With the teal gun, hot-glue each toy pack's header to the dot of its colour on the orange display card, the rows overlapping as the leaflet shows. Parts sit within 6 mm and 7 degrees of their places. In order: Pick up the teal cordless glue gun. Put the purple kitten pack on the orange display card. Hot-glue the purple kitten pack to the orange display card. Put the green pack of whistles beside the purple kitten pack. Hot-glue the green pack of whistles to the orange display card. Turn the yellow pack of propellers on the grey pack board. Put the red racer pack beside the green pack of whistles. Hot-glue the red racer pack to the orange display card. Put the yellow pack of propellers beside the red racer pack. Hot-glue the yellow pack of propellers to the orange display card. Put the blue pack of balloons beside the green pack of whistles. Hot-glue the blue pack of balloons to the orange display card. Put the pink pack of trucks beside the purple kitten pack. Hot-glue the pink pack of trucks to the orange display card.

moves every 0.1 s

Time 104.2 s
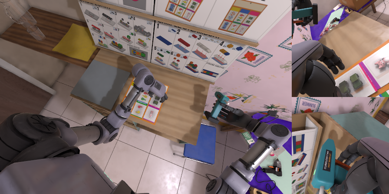C569 R596654299416490554515591540047t514527624i524589626m505590625r486583622l464584609e568639208 L517679317500600498408501540049t514486624i523422626m505421626r488459560l472461554e454655268

R467501497516491496500 L464478517500503500500r500500505
R466501497516491496500 L453487522500504500500l500501503
R466501498516492496500 L448492523499505500500r500500502l500501502
R467500498516492495500 L448492523499505500500
R468500497516491495500 L448492524499505500500
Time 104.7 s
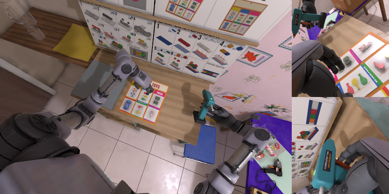C569 R579654297408484537513574566048t514527624i524589626m505590625r486583622l464584609e559646204 L497670326499600499411500546049t515485624i523422626m505421625r489460566l473462559e422648288

R467500497516491496500 L448493525500505500500
R467500497516491496500 L449493524500504499500
R466500497516491495500 L448493523499504499500
R467500497516491495500 L448492524499505500500
R468501498515491496500 L449492525500505500500
